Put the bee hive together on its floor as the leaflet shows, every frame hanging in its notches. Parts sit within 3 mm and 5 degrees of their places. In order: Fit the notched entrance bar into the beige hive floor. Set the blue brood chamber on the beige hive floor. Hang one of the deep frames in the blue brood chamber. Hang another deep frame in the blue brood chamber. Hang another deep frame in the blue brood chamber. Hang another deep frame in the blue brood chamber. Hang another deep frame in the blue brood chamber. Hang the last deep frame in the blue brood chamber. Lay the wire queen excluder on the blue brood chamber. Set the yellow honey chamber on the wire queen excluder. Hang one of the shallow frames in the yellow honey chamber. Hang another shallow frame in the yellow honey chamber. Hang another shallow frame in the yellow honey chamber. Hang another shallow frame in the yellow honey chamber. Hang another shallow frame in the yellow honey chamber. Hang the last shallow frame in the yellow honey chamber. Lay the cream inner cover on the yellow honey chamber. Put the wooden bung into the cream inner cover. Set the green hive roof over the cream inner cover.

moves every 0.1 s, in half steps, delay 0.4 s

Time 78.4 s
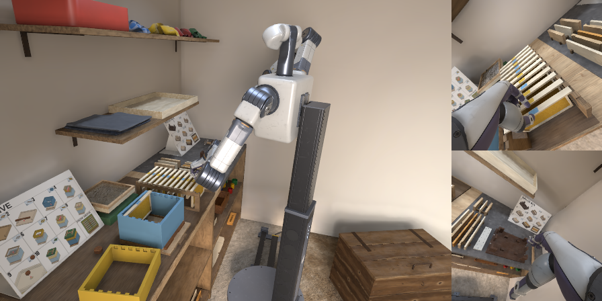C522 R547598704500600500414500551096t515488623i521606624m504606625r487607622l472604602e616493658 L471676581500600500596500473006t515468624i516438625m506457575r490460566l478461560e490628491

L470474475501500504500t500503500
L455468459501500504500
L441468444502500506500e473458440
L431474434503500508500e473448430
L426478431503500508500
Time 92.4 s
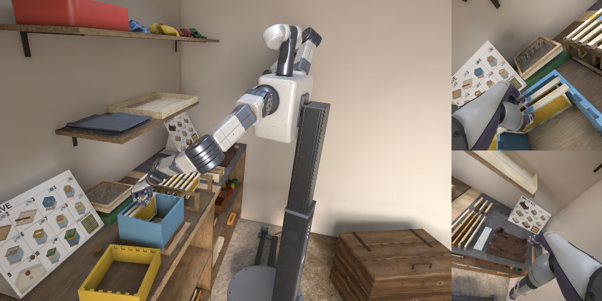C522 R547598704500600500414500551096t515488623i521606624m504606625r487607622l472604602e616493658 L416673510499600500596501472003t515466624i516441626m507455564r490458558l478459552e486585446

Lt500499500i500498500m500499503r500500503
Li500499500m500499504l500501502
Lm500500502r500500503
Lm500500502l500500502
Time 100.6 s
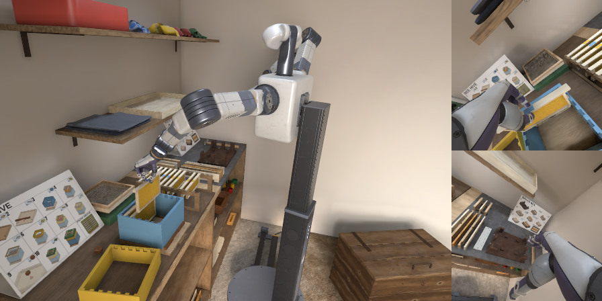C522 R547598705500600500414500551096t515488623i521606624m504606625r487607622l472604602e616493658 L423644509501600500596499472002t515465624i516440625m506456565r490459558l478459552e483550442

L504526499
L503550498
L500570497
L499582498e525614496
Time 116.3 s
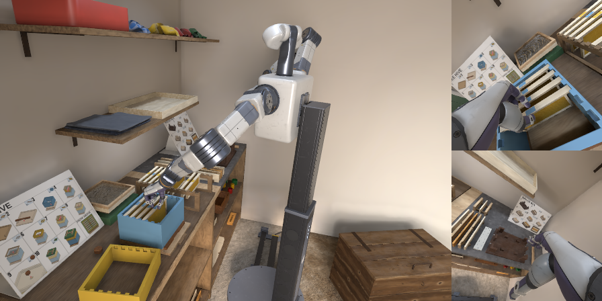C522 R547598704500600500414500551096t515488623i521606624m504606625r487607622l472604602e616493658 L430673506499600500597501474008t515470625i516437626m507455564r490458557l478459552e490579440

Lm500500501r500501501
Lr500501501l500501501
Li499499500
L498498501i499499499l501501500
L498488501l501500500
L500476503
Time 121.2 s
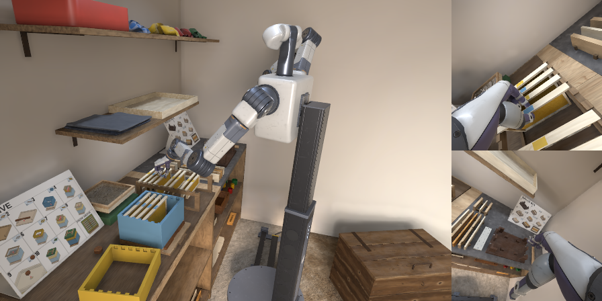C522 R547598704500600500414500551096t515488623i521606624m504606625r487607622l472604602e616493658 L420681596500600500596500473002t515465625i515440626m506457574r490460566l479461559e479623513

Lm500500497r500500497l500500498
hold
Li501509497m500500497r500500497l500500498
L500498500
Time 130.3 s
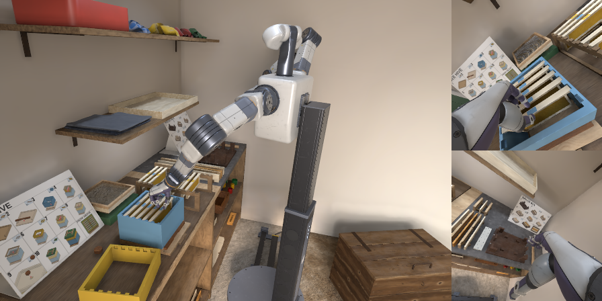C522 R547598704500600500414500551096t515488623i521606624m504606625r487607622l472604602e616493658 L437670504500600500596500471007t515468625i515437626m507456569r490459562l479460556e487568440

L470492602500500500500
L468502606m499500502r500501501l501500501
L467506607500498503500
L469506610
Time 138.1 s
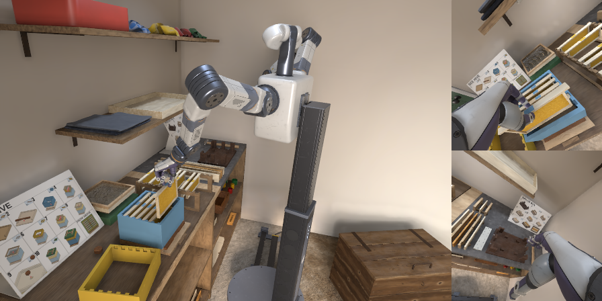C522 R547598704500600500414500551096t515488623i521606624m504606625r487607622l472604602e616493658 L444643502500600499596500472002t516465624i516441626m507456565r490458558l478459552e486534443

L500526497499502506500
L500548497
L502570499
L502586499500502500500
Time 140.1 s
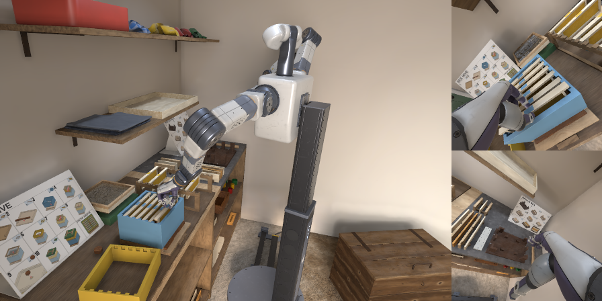C522 R547598704500600500414500551096t515488623i521606624m504606625r487607622l472604602e616493658 L444669502496600494595502470002t516465624i516441626m507456565r490458558l478459552e486563440

hold
L501498502502500499500
L500496500
L500494500504500499500
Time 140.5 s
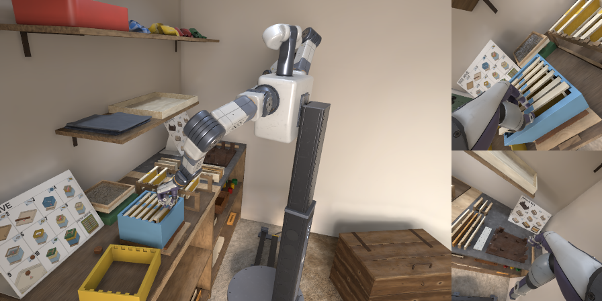C522 R547598704500600500414500551096t515488623i521606624m504606625r487607622l472604602e616493658 L444670502495600492595502470002t516465624i516441626m507456565r490458558l478459552e486565440

L499496498504500499500
L500498497
hold
hold
hold
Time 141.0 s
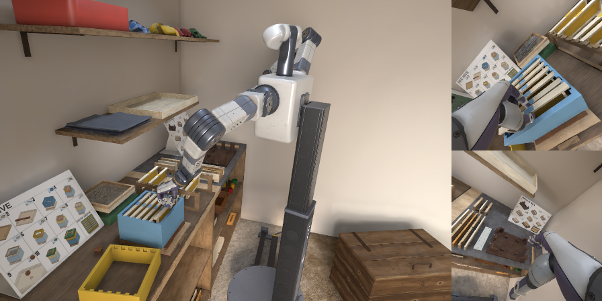C522 R547598704500600500414500551096t515488623i521606624m504606625r487607622l472604602e616493658 L444669502496600494595502470002t516465624i516441626m507456565r490458558l478459552e486564440

L501500502502502499500
L501502502
Lt500491498
hold
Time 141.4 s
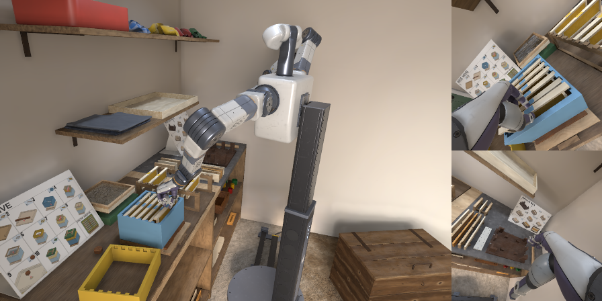C522 R547598704500600500414500551096t515488623i521606624m504606625r487607622l472604602e616493658 L444669502496600494595502470002t516465624i516441626m507456565r490458558l478459552e486563440

hold
L501500502498500501500
L501502502497500502500
L501502502496500501500
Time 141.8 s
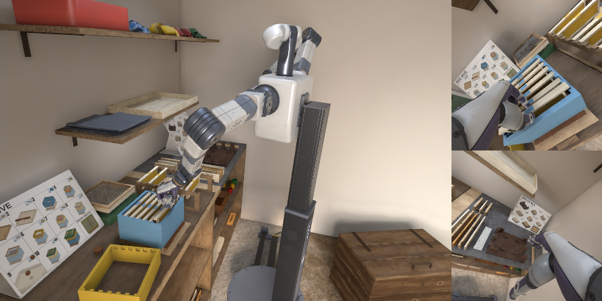C522 R547598704500600500414500551096t515488623i521606624m504606625r487607622l472604602e616493658 L444669502497600495595501469002t516466625i516441626m507456565r490458558l478459552e486563440

L500504500496500501500
hold
L500500500498500501500
hold
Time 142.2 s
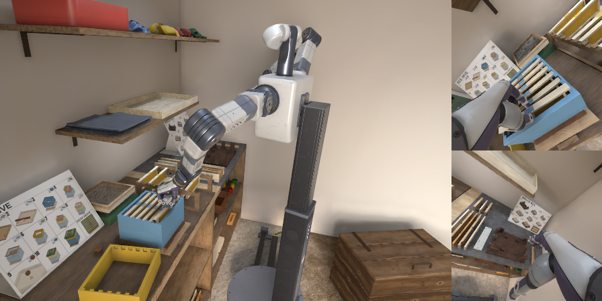C522 R547598704500600500414500551096t515488623i521606624m504606625r487607622l472604602e616493658 L444670502496600493595502469002t515466625i516441626m507456565r490458558l478459552e486564440

hold
L500498500502500499500
L499496498503500498500
L499496498504500499500
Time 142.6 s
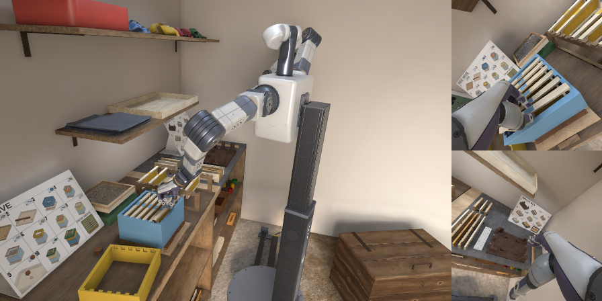C522 R547598704500600500414500551096t515488623i521606624m504606625r487607622l472604602e616493658 L444670502495600492595502469002t515466625i516441626m507456565r490458558l478459552e486565440

L499496498504500499500
hold
hold
hold
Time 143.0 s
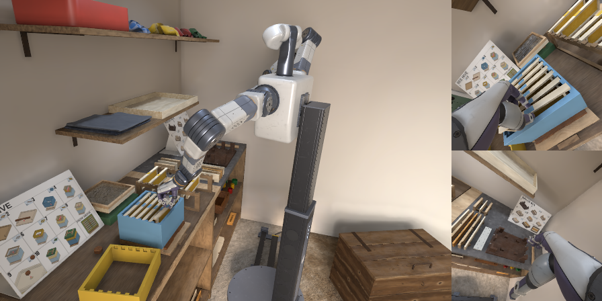C522 R547598704500600500414500551096t515488623i521606624m504606625r487607622l472604602e616493658 L444670502496600493595501469002t515466625i516441626m507456565r490458558l478459552e486564440

L500500500500498500500
L501500502500496500500
L501500502498496501500
L498500501498496501500
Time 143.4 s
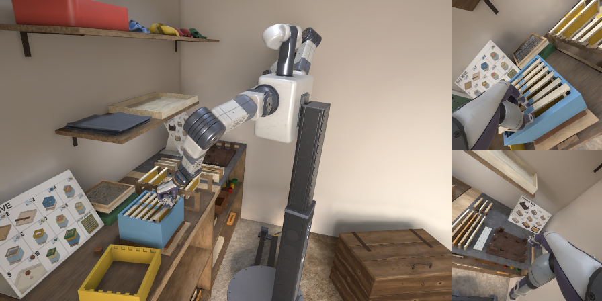C522 R547598704500600500414500551096t515488623i521606624m504606625r487607622l472604602e616493658 L444669502497600495595502469002t515466625i516441626m507456565r490458558l478459552e486563440

hold
L500500500
hold
hold
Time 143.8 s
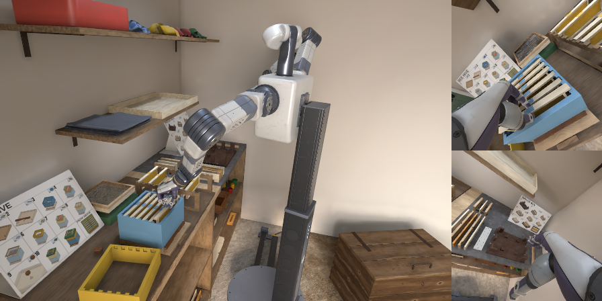C522 R547598704500600500414500551096t515488623i521606624m504606625r487607622l472604602e616493658 L444669502496600494596502472002t515466625i516441626m507456565r490458558l478459552e486564440

L502502499t502491498
L502504499497498500500
L500504500496498501500
L500502503496500501500
L501502502
hold
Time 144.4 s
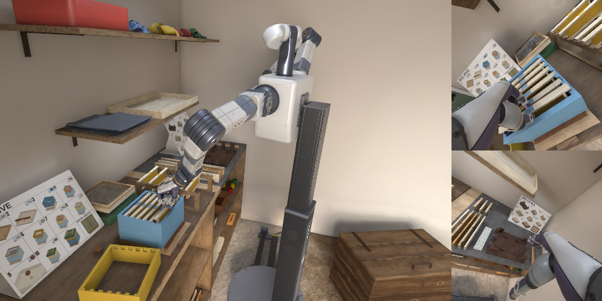C522 R547598704500600500414500551096t515488623i521606624m504606625r487607622l472604602e616493658 L444669502496600494596502472002t515466625i516441626m507456565r490458558l478459552e486564440

hold
hold
L499500498503500500500
L499496498504500499500
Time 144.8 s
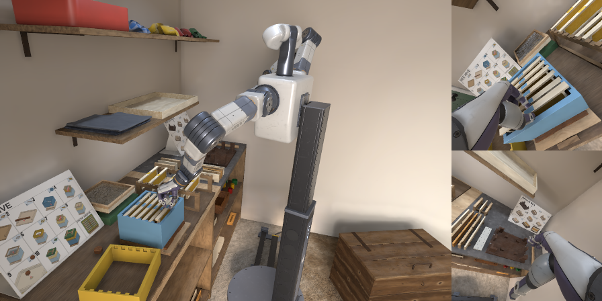C522 R547598704500600500414500551096t515488623i521606624m504606625r487607622l472604602e616493658 L444670502496600491596501473002t516466625i516441626m507456565r490458558l478459552e486566440

L499496498504500499500
L500494500504500499500
hold
hold
hold
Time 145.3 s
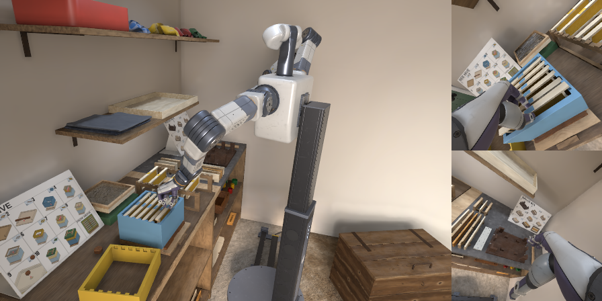C522 R547598704500600500414500551096t515488623i521606624m504606625r487607622l472604602e616493658 L444670502496600493596502473002t516466625i516441626m507456565r490458558l478459552e486565440

L499500498500502500500
L499500498498504501500
L500502500497506500500
L500504503496506501500
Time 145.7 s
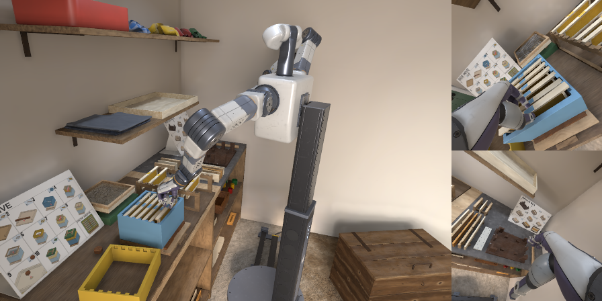C522 R547598704500600500414500551096t515488623i521606624m504606625r487607622l472604602e616493658 L444669502497600495596502473002t516466625i516441626m507456565r490458558l478459552e486564440

L498504501494504502500
L500504500494500502500
hold
hold
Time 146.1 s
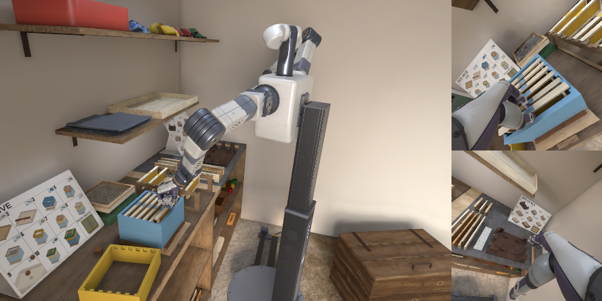C522 R547598704500600500414500551096t515488623i521606624m504606625r487607622l472604602e616493658 L444670502497600493595501470002t516466625i516441626m507456565r490458558l478459552e486564440

hold
L500502500t500495499i500505499
Lt501500500i500501500
Lt500502500i500498500
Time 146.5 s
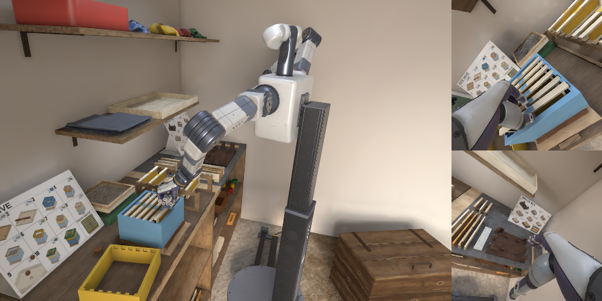C522 R547598704500600500414500551096t515488623i521606624m504606625r487607622l472604602e616493658 L444670502495599490595501469002t516466625i516441626m507456565r490458558l478459552e486566440

Lt500505500i500496500
Lt500505500i500496499
hold
Lt501504500
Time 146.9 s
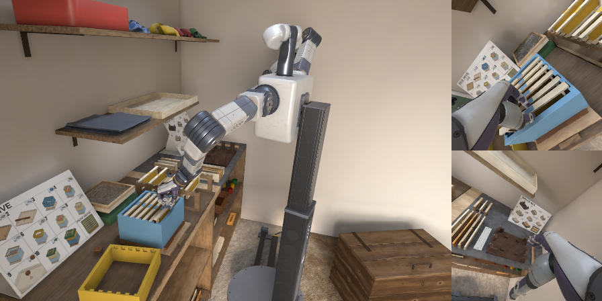C522 R547598704500600500414500551096t515488623i521606624m504606625r487607622l472604602e616493658 L444670502495599490595501469003t516466625i516440627m507456565r490458558l478459552e486566440

Lt501504500
hold
hold
hold
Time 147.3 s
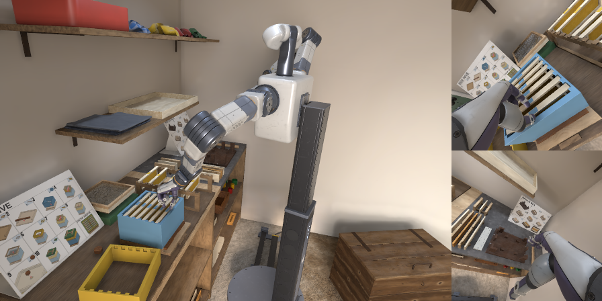C522 R547598704500600500414500551096t515488623i521606624m504606625r487607622l472604602e616493658 L444670502495599490595501469008t516469625i516436626m507456565r490458558l478459552e486566440

Lt500502501
hold
L500500500
L500494500
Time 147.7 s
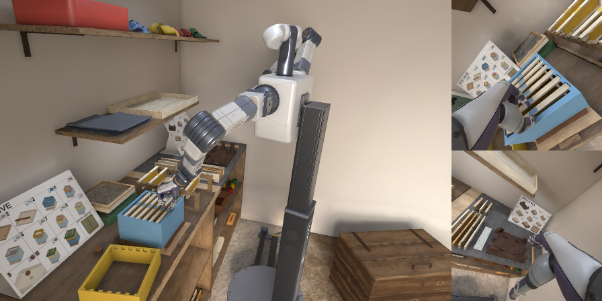C522 R547598704500600500414500551096t515488623i521606624m504606625r487607622l472604602e616493658 L444670502495599490595501469010t516471625i516436626m507456565r490458558l478459552e486566440

L500486500
L498472501t500499499i500501500m500500502r500500502l500500502
L498462501t499497499m500499504r500500503l500500503
L500466500i500502500m500500505r500500504l501502505
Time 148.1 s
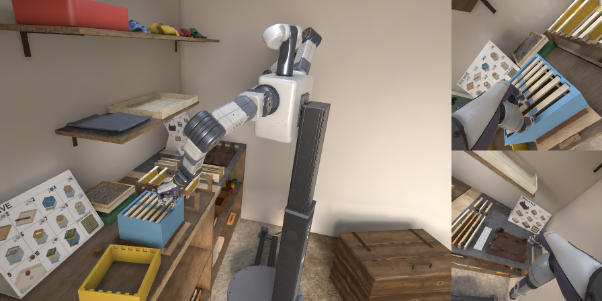C522 R547598704500600500414500551096t515488623i521606624m504606625r487607622l472604602e616493658 L444670502496599490595501469011t516472625i516436626m507456565r490458558l478459552e486566440

L502478499t499497500m500500503r500502506l501502504
L500490500m500500502r500502504
Lt500499500m500500502r500502503l500500502
Lr500500502l500500502
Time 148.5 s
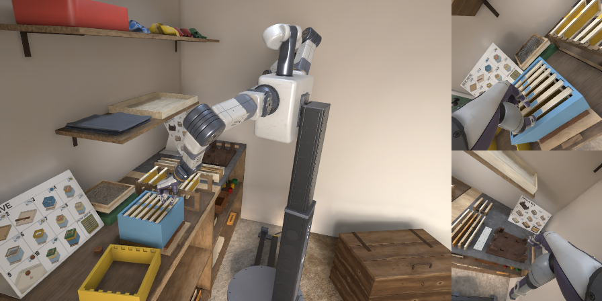C522 R547598704500600500414500551096t515488623i521606624m504606625r487607622l472604602e616493658 L444664502495599490595501469010t516471625i516436626m507455567r490458560l478459555e485560440

Lm500500502
L500500500m500501503
Lt499504501i499494501m499500505r500500501
Lt499517502i500480502m498496524r500502512l501502505
Lt499532501i502467501m497472545r499492537l501500525
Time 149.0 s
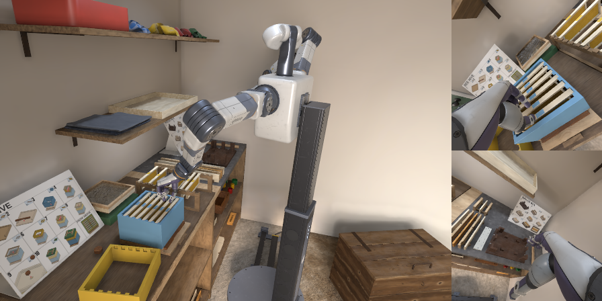C522 R547598704500600500414500551096t515488623i521606624m504606625r487607622l472604602e616493658 L444662502495599490595501469007t515469625i516438626m507456571r490460565l478461559e485558440

Lt500537498i502465498m499449546r496459554l497477546
Lt501529496i504476496m501448529r498436543l492442540
Li502488497m499465509r499442519l492437518
Li503496499m500481501r500472502l496459499
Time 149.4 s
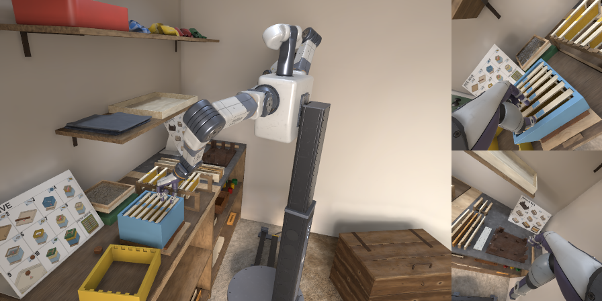C522 R547598704500600500414500551096t515488623i521606624m504606625r487607622l472604602e616493658 L444662502495599490595501469022t514478626i516426627m505456586r490462573l479462562e485558440

Lr500488498l500482494
hold
Ll500496498
L498500501t500489501i500505501m500505499r500505499l500505503
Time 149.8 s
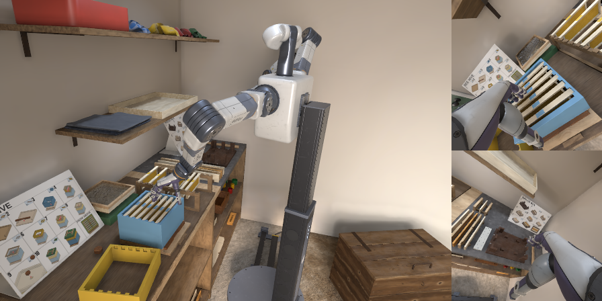C522 R547598704500600500414500551096t515488623i521606624m504606625r487607622l472604602e616493658 L444662502495599490595501469095t515510624i519398625m505403626r487405624l472414609e485558440

L493500508501502502500t500483501i500512501m500511499r500512500l500510505
L486500518i500514501m500511500l500509504
L474500535504502505500t500487500i500511500m500513500r500512500l500509504
L459498552505502509500t500486500i500511499m500513500r500511500l500512502
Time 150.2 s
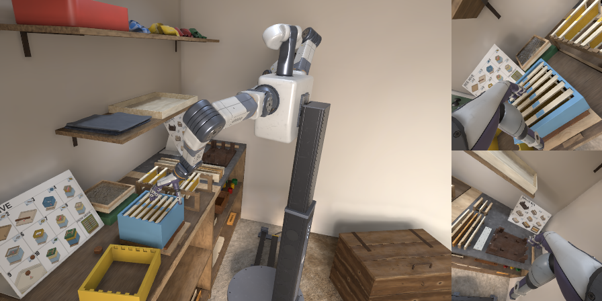C522 R547598704500600500414500551096t515488623i521606624m504606625r487607622l472604602e616493658 L444662502495599490595501469096t515512623i521395624m504394626r487393622l472397603e485557440

L446500565506502511500t500485500i500511500m500512500r500511500l500513501
L436500575507502512500t500486500i500512500m500512500r500512500l500511500
L433500577507504512500t500489500i500512500m500512500r500512500l500510499
L431502574507504512500t500491500i500512500m500512500r500512500l500511500
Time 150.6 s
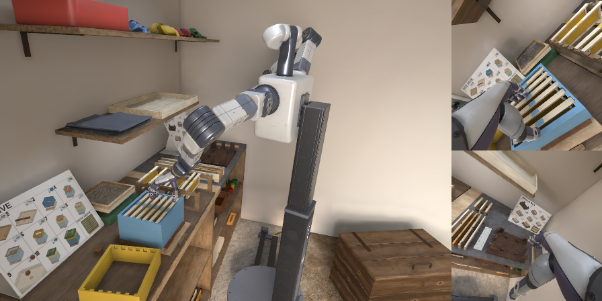C522 R547598704500600500414500551096t515488623i521606624m504606625r487607622l472604602e616493658 L440662508493599492595505468069t515494624i521410626m504409625r487408622l472410609e485562440

L426502571508504514500t500493500i500511500m500512500r500512500l500504500
L423504567510504513500t500500499i500501500m499500500r500507500l500503500
L418506561508504514500t500495499i500503500m500501500r500505500l500502500
L415510553508504514500t500501500m500501500
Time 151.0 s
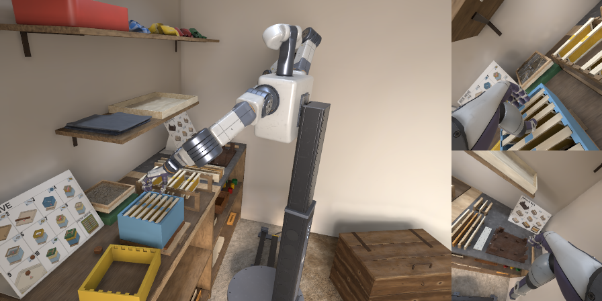C522 R547598704500600500414500551096t515488623i521606624m504606625r487607622l472604602e616493658 L426662523484599497593514466038t515477624i521425625m504424625r487423622l472425609e484580445

L409518546509504515500t500496500i500505500m500504500e480546559
L409524536509504515500t500496499i500504499e480540559
L411532526508504514500t500501500i500501500m499500500
L416540519508504514500t500497500i500503500m500501500
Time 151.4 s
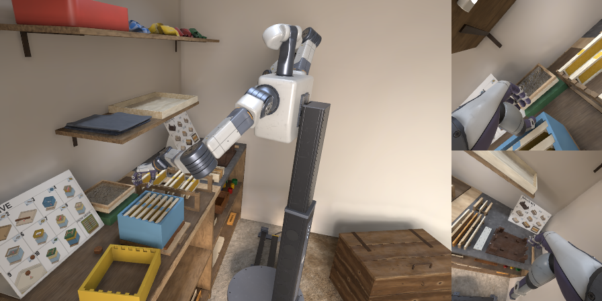C522 R547598704500600500414500551096t515488623i521606624m504606625r487607622l472604602e616493658 L411663536476597503591523465029t515474624i521430625m504429625r487432622l472430609e481595455

L432550510507504512500t500502501i501500500
L451554505505502509500t500496499i500503499m500502499
L470544501503500508500t500502501i500498500m500501500
L486530498
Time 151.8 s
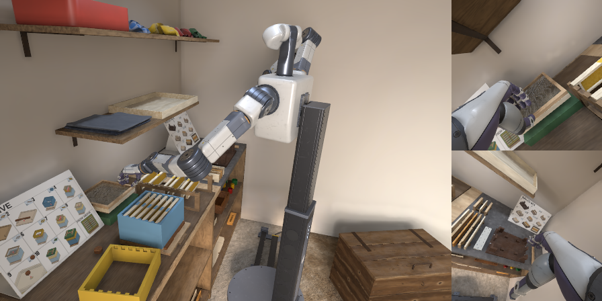C522 R547598704500600500414500551096t515488623i521606624m504606625r487607622l472604602e616493658 L388668545466594510586535464022t515471623i521435625m504432625r487433622l472431609e476605468

L496516495501500502500
L500506497
hold
hold
